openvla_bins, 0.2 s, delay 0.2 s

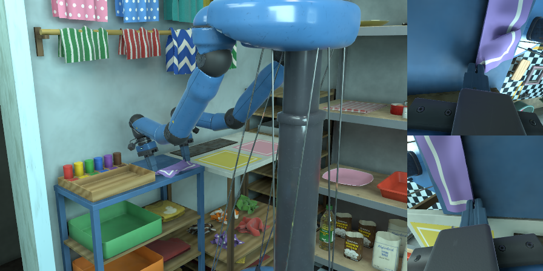R -83 114 1888, 19 98 -5, -69 17 70, 2. L -224 152 1740, 31 95 7, 69 -17 -71, 2. Base. Camera 1323, -1 -97 -24

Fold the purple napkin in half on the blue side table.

130 131 125 128 130 129 0 131 131 127 129 127 130 7 128 128 128
